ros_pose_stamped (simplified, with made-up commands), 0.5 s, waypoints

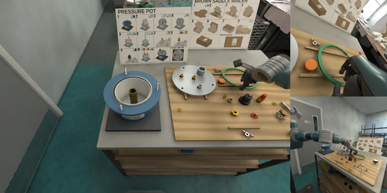R 593 -484 47, 5 -2 -100, 86 -50 5, 17, tips 16 25 107, 17 70 108, 7 43 74, -10 40 66, -21 39 59. Base. Head 0 52. Camera 128 -6 543, 62 0 -79, 0 -100 0
pose: {position: {x: 0.5932, y: -0.4835, z: 0.0466}, orientation: {x: 0.866, y: 0.499, z: 0.017, w: 0.022}}
gripper: {position: 0.0165}
thumb: {thumb_x: 0.0164, thumb_y: 0.0249, thumb_z: 0.1066}
index: {index_x: 0.0169, index_y: 0.0697, index_z: 0.1077}
middle: {middle_x: 0.0066, middle_y: 0.0431, middle_z: 0.0740}
ring: {ring_x: -0.0099, ring_y: 0.0403, ring_z: 0.0658}
little: {little_x: -0.0214, little_y: 0.0391, little_z: 0.0592}
base: {forward: 0.0000, left: 0.0000, turn_left: 0.000}
head: {pan: 0.000, tilt: 0.901}

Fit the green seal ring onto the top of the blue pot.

pose: {position: {x: 0.5898, y: -0.4971, z: 0.0575}, orientation: {x: 0.820, y: 0.571, z: 0.026, w: 0.016}}
gripper: {position: 0.0072}
thumb: {thumb_x: 0.0173, thumb_y: 0.0331, thumb_z: 0.1045}
index: {index_x: 0.0181, index_y: 0.0613, index_z: 0.1056}
middle: {middle_x: 0.0066, middle_y: 0.0431, middle_z: 0.0731}
ring: {ring_x: -0.0099, ring_y: 0.0404, ring_z: 0.0648}
little: {little_x: -0.0211, little_y: 0.0391, little_z: 0.0592}
base: {forward: -0.0001, left: -0.0007, turn_left: 0.000}
